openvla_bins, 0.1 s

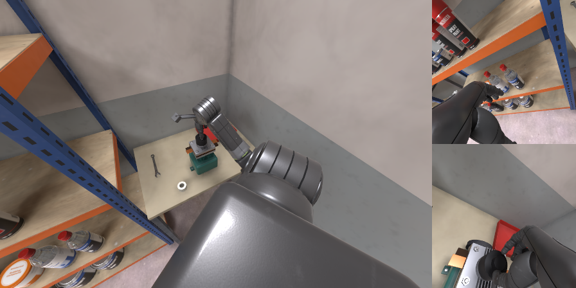R -73 -49 675, 0 68 73, -26 -71 66, 19, tips 15 23 124, 15 70 125, 6 44 74, -10 40 66, -21 39 60. L -394 438 374, 0 67 74, 80 44 -40, 96, tips 15 12 123, 21 -106 124, 4 -106 125, -13 -107 122, -28 -104 102. Base. Head -58 47. Camera 714, 0 -68 -74

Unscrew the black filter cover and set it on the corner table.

128 128 128 128 130 131 35 128 130 128 128 125 128 128 128 128 128 128 128 128 128 128 128 128 128 128 128 128 255 128 128 128 128 128 128 128 128 128 128 128 128 128 128 128 128 128 128 128 128
